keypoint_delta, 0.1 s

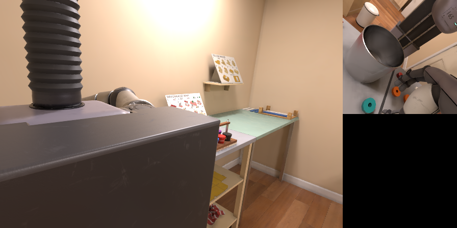R -380 368 632, 0 100 0, 47 0 -88, 44, tips 12 11 104, 20 67 106, 6 67 105, -8 34 55. Base. Camera 1317, 1 23 97, 100 -6 0

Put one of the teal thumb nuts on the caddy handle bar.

R500534499502499497497499505t500500500i500500500m500500500r500500500
